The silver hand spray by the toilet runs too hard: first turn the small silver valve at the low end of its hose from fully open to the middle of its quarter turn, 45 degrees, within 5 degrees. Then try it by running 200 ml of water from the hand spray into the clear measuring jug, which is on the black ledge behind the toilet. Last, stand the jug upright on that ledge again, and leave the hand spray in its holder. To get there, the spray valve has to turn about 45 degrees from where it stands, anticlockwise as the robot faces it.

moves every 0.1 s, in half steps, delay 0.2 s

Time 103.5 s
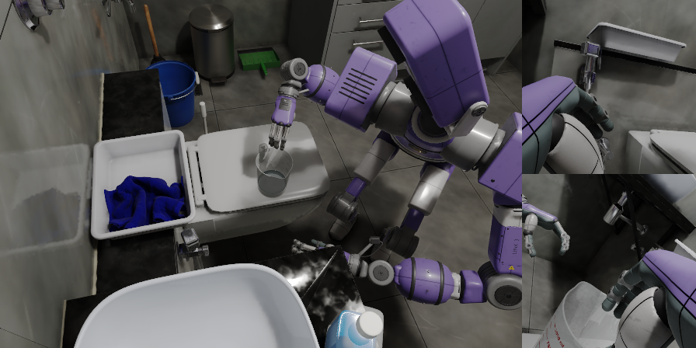C554 R523713439492595470475469408042t515518624i521575626m504575625r487576622e595707473 L541743365446554565583547531059t515490625i521416625m504416626r488416622e656712325

R500506500e503496503
R500512500e509490505
R501522498e516484508
R501532498e521482507
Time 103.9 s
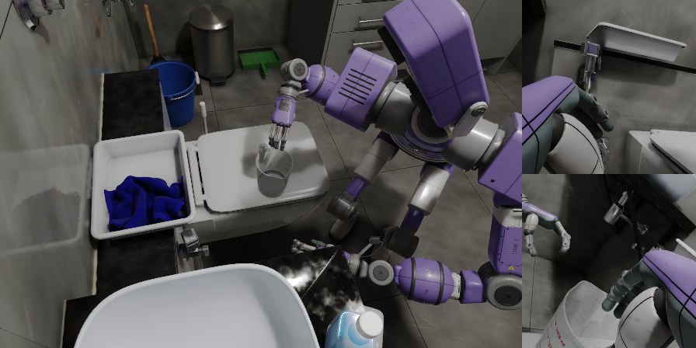C554 R523714439492595470475469408042t515518624i521575626m504575625r487576622e596706474 L541743365446554565583547531059t515490625i521416625m504416626r488416622e656712325

R501538498e520480509
R498540499e518480510
R500540500e516480509
R500534500e511480512
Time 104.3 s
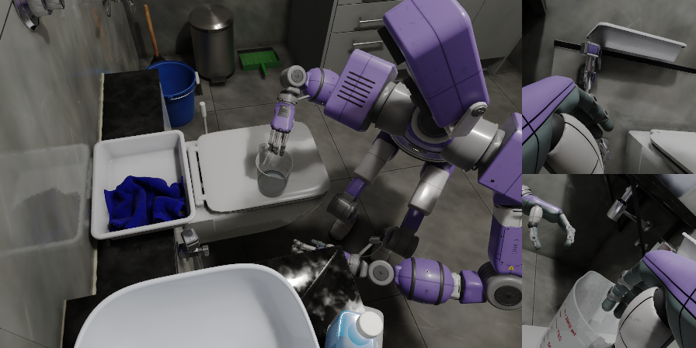C554 R523722438492595470475469408042t515518624i521575626m504575625r487576622e600702476 L541743365446554565583547531059t515490625i521416625m504416626r488416622e656712325

R500526500e508480513
R500516500e503486509
R500508500e501494504
hold
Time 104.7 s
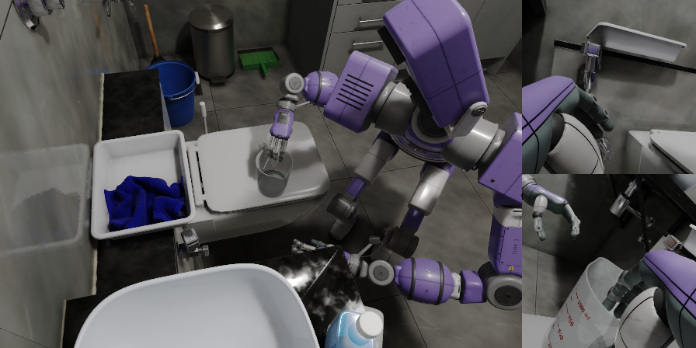C554 R523728438492595470475469408042t515518624i521575626m504575625r487576622e602698478 L541743365446554565583547531059t515490625i521416625m504416626r488416622e656712325

hold
Rt500502500i500496500m500498500r500497500
Rt500504500i500494500m500495500r500495500
Rt500504500i500494500r500495500
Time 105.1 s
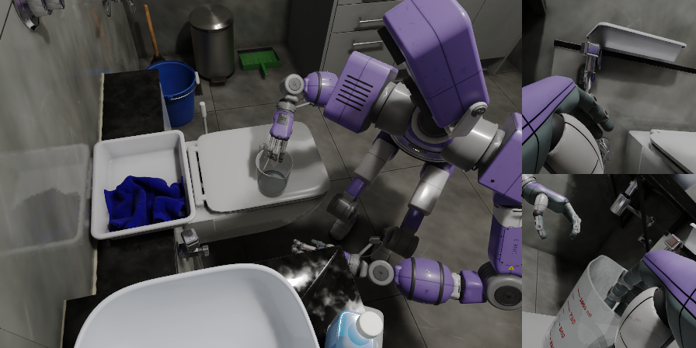C554 R523728438492595470475469408041t515518624i521574626m504575625r487575622e602698478 L541743365446554565583547531059t515490625i521416625m504416626r488416622e656712325

Rt500504500i500494500m500495500r500495500
Rt500504500i500494500m500495500r500495500
Rt500504500i500494500m500495500r500495500
Rt500504500i500494500m500495500r500495500
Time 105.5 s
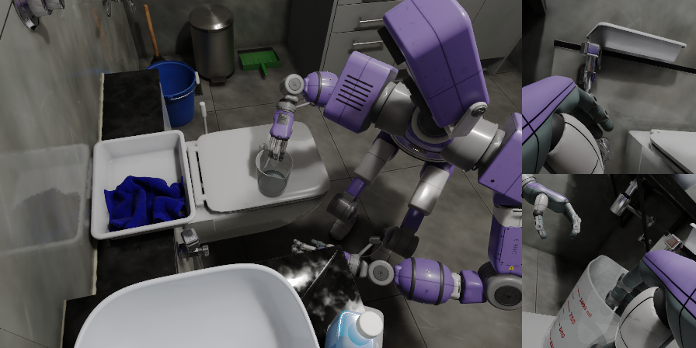C554 R523728438492595470475469408028t515524624i521565626m504568625r487568622e602698478 L541743365446554565583547531059t515490625i521416625m504416626r488416622e656712325

Rt500504500i500494500m500495500r500495500
Rt500504500i500494500m500495500r500495500
Rt500504500i500494500m500495500r500495500
Rt500505500i500493499m500495500r500495500
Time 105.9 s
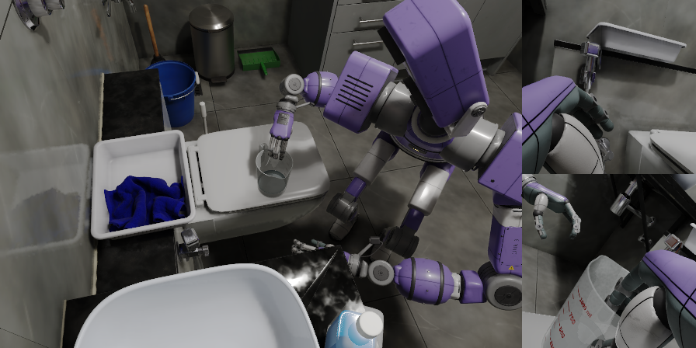C554 R523728438492595470475469408018t515528624i521559626m504563625r487562622e602698478 L541743365446554565583547531059t515490625i521416625m504416626r488416622e656712325

Rt500505500i500493499m500495500r500495500
Rt500505500m500495500r500495500
Rt500505500i501500500m500495500r500495500
Rt499505500i500501500m500495500r500495500
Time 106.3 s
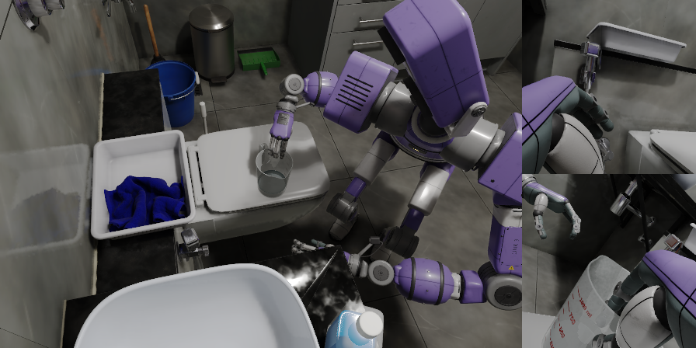C554 R523728438492595470475469408007t516533624i521553626m504557625r487556622e602698478 L541743365446554565583547531059t515490625i521416625m504416626r488416622e656712325

Rt500501500i500499500m500498500r500499500
Rt501514495i499489496m500497498r501496499
Rt503527487i498480491m501494496r501494497
Rt505537480i498475487m501491495r501492497
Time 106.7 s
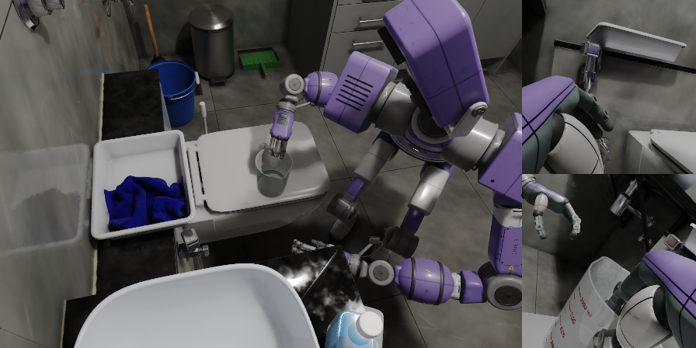C554 R523728438492595470475469408000t516537624i521553626m504552624r487554622e602698478 L541743365446554565583547531059t515490625i521416625m504416626r488416622e656712325

Rm501492495
Rt503535481i497475487m500492496r501493497
Rr501493497
Ri498474487
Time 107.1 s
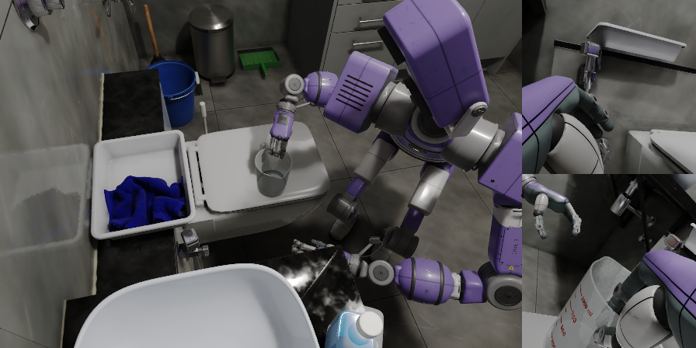C554 R523728438492595470475469408000t517539623i520552625m505550624r487553622e602698478 L541743365446554565583547531059t515490625i521416625m504416626r488416622e656712325

hold
R499492502e499490508
R499482504e500478519
R497468508e496466530
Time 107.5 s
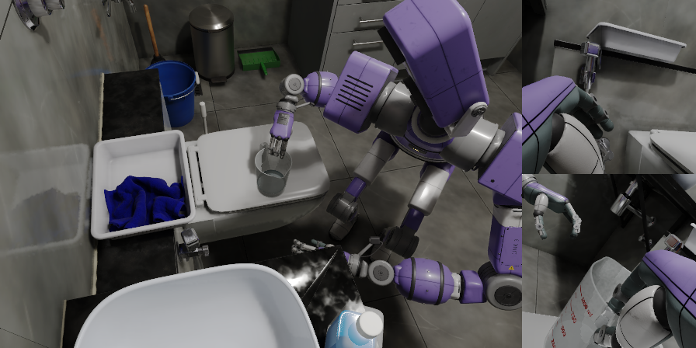C554 R523727439492595471475470408000t517538624i521552626m503550624r487552622e602697479 L541743365446554565583547531059t515490625i521416625m504416626r488416622e656712325

R496452511e494464532
R488440517499504502500
R480436523497510501500
R464432532498516499500
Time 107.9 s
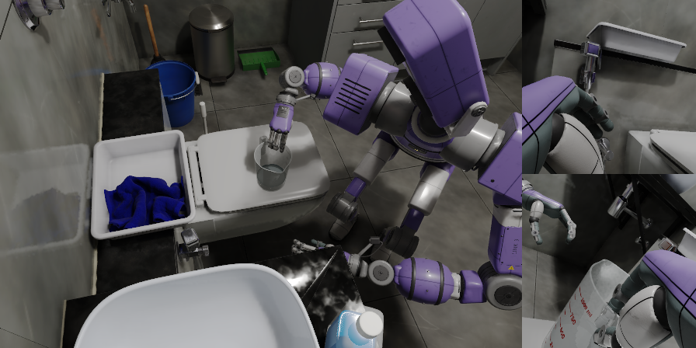C554 R522719441492595471474470408000t517538624i521552626m503550624r487552622e600690485 L541743365446554565583547531059t515490625i521416625m504416626r488416622e656712325

R451428541498522499500
R441426544499528502500
R436426546499530502500
R433424549499532502500e458480526
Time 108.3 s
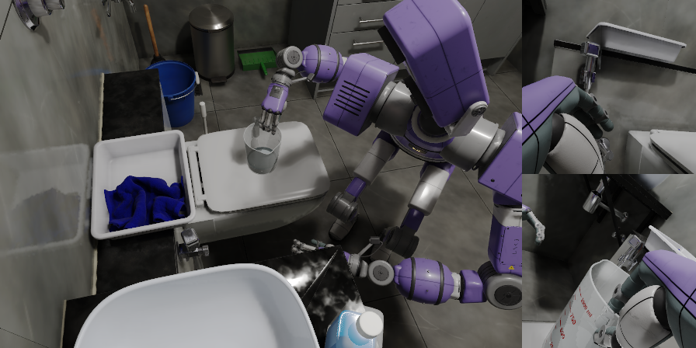C554 R512704449488595472460470413000t517538624i521552626m503550624r487552622e595684492 L541743365446554565583547531059t515490625i521416625m504416626r488416622e656712325

R433426549499532502500t502535481i498474486m501494497r502493497
R434426548499532502500
R436426548499532502500
R434426548499532502500
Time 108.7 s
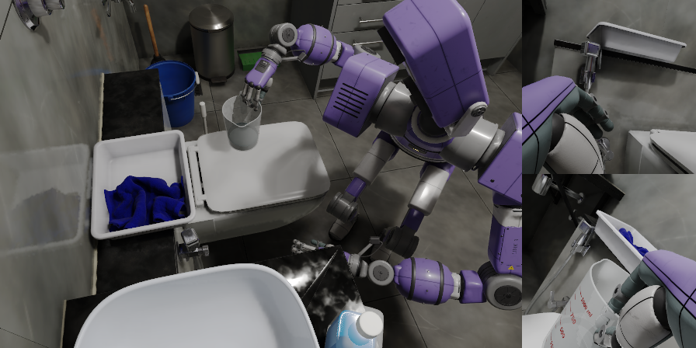C554 R498688459482595476442470425000t517538624i520552626m504550624r488552622e586677498 L541743365446554565583547531059t515490625i521416625m504416626r488416622e656712325

R434428546499532502500
R431432543499534502500
R429438537501534503500
R425448528501534503500
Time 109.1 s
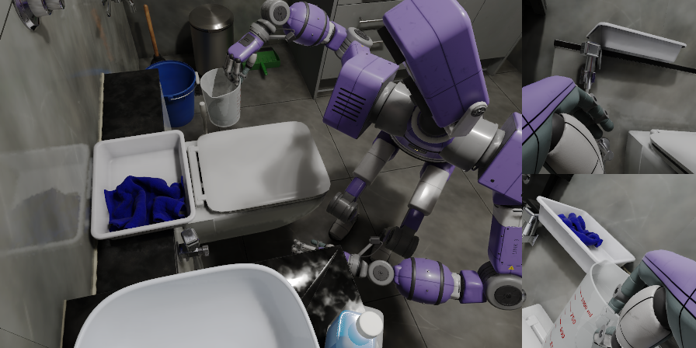C554 R483673469477595481425470441000t517538624i520552626m504550624r488551622e577665503 L541743365446554565583547531059t515490625i521416625m504416626r488416622e656712325

R420456520499534502500
R415468510499536504500
R409478501501538504500t501535481r500494497
R406488492501538503500
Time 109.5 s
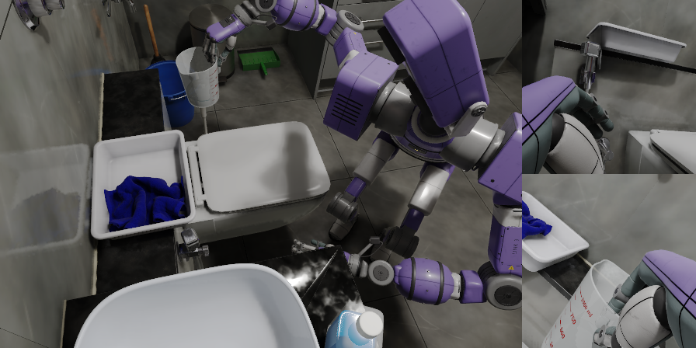C554 R466664474473595487413470461000t517538624i520552626m504550624r488551622e566654505 L541743365446554565583547531059t515490625i521416625m504416626r488416622e656712325

R403496487501538503500
R400500484501538503500e413476484
R400500484501538503500e401504476
R398498483501540503500e395512467
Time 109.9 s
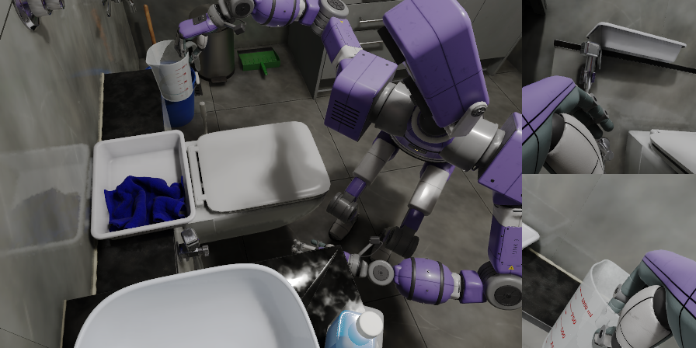C554 R442663471471596496405470490000t516538624i520552626m504549624r487551622e550644503 L541743365446554565583547531059t515490625i521416625m504416626r488416622e656712325

R400498484503540503500e394514457
R402500484503538503500e397508449
R412504486503534503500e407510444
R436510489503526503500e433514455
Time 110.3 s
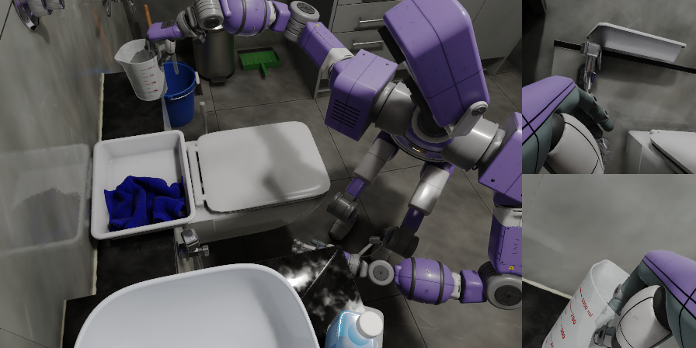C554 R424663469470595503405470513000t516538624i520552626m504549624r487551622e527647494 L541743365446554565583547531059t515490625i521416625m504416626r488416622e656712325

R460516493503516503500
R479522499t500535481i498474485m501495497
R491528501502502501500
R497528501
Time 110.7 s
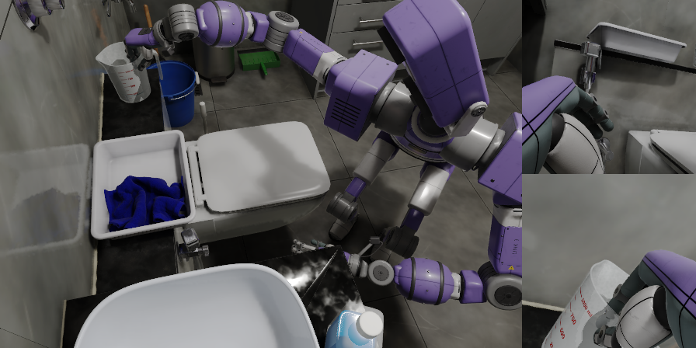C554 R414667467471595508408470525000t516538624i520552626m504549624r487551622e517648488 L541743365446554565583547531059t515490625i521416625m504416626r488416622e656712325

R498526499
R498518499501500503500
R498510499
R500506500
